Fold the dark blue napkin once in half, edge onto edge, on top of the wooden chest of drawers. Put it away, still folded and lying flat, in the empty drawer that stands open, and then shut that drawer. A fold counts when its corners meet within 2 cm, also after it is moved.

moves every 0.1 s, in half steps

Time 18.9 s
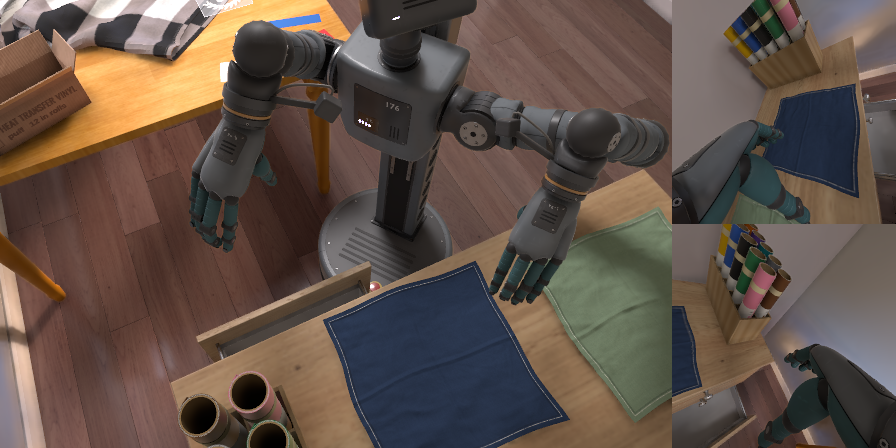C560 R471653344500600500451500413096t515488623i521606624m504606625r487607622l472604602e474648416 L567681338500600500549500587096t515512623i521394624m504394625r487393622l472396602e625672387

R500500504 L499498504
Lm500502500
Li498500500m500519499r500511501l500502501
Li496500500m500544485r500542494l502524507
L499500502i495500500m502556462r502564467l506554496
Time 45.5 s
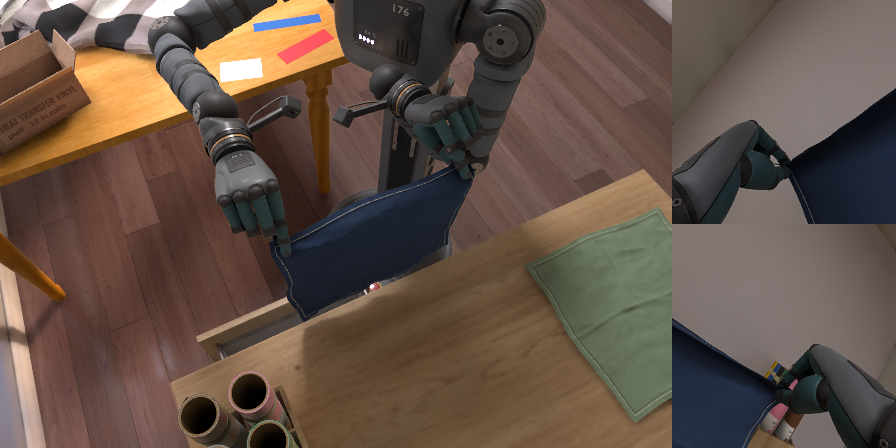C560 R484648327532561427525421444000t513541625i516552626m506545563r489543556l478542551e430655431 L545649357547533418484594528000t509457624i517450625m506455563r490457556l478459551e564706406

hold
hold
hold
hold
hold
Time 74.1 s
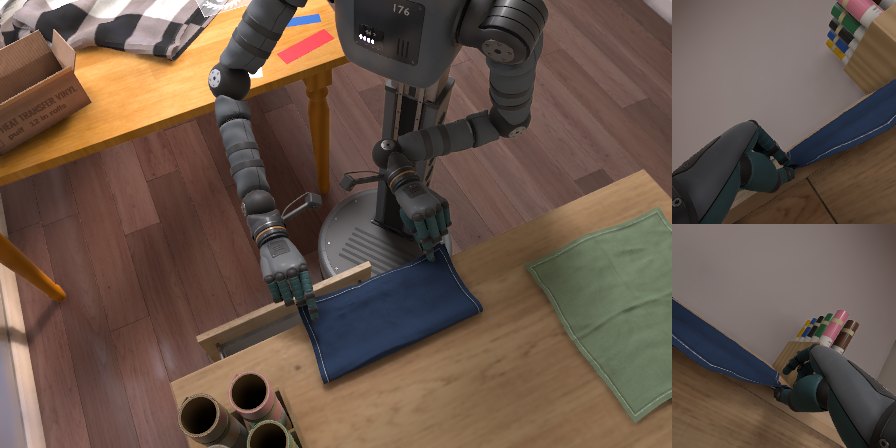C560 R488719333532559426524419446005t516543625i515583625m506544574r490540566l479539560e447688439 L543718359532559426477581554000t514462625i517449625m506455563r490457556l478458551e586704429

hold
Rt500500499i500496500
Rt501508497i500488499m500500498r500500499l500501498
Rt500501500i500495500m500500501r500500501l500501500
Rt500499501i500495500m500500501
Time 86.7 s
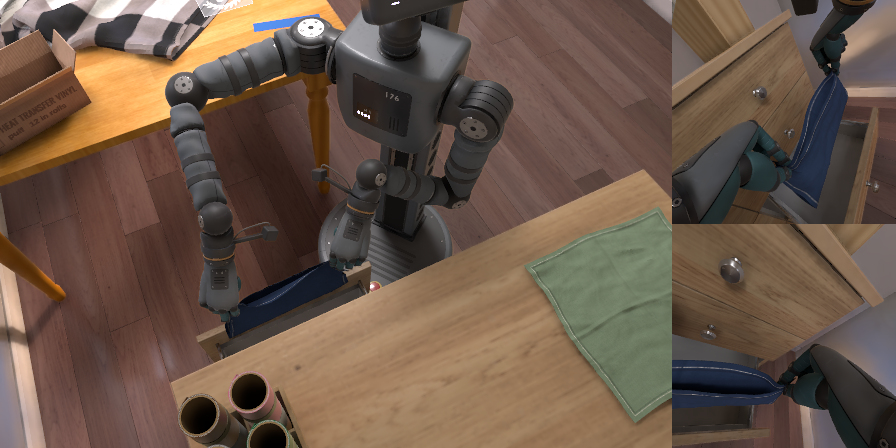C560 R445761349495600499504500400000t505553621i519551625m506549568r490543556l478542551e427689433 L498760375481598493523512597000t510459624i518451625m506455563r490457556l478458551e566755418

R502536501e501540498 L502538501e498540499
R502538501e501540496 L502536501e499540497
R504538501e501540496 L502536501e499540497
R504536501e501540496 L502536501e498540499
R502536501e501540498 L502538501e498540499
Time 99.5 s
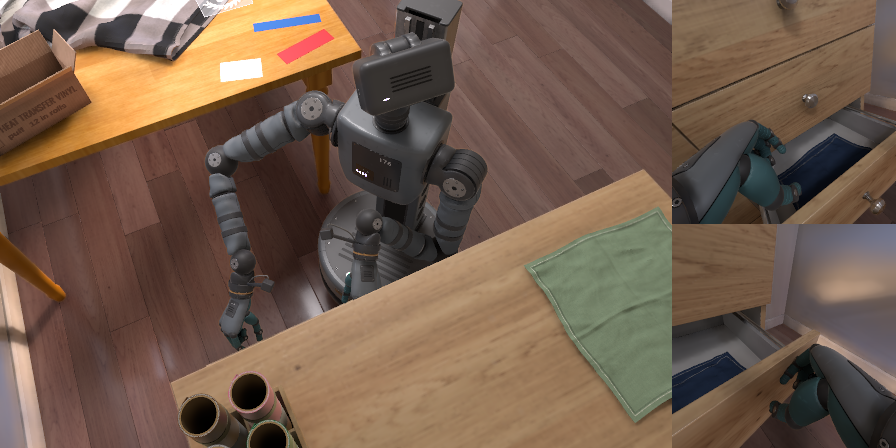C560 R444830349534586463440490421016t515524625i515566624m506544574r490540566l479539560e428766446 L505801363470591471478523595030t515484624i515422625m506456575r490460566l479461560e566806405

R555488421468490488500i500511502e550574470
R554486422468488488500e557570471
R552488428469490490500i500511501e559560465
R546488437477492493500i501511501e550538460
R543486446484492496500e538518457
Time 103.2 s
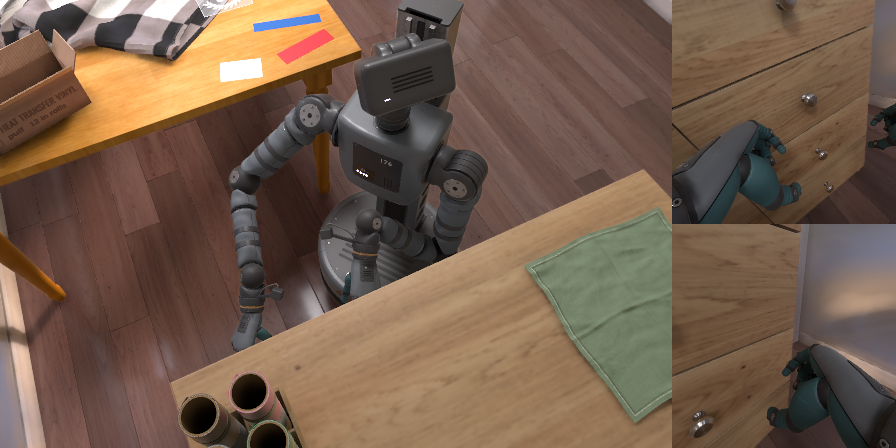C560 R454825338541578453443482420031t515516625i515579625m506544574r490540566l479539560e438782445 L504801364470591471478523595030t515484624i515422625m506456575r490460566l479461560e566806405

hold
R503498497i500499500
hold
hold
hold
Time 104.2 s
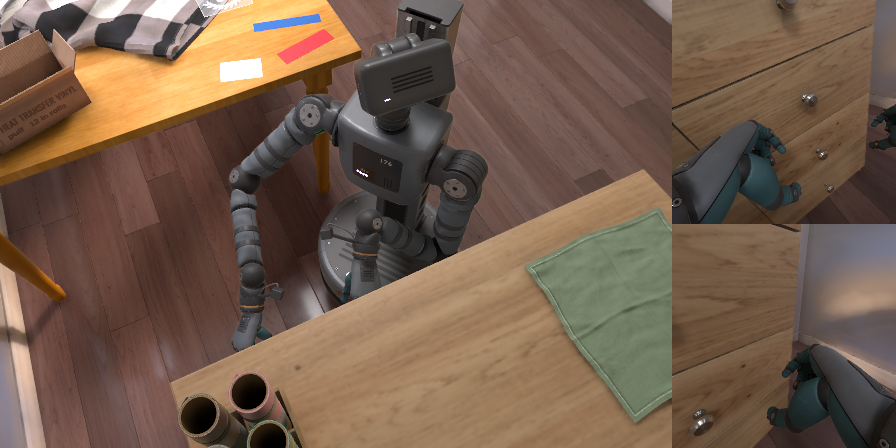C560 R454825338541578453443482420030t515516625i515578625m506544574r490540566l479539560e438782445 L505801364470591471478523595030t515484624i515422625m506456575r490460566l479461560e566806405

done
